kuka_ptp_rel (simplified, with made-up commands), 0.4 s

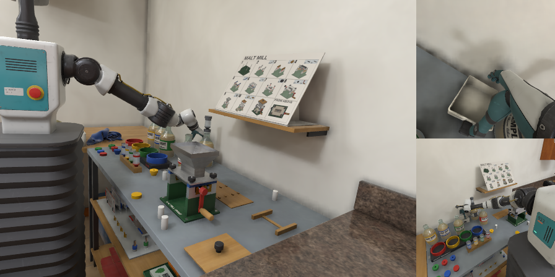R joints 2 61 63 34 -52 65, 365 -758 81, 15 4 -99, 29 -96 0, 96, tips 15 -21 118, 21 115 119, 4 116 120, -12 116 116, -28 113 96. Torso joints 418. Base. Camera -1089 -269 471, 91 -35 -22, -34 -94 8

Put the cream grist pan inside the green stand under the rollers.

PTP_REL {A1 2.40, A2 -2.49, A3 -2.80, A4 -2.02, A5 0.97, A6 -1.84}
GRIP(95.4)
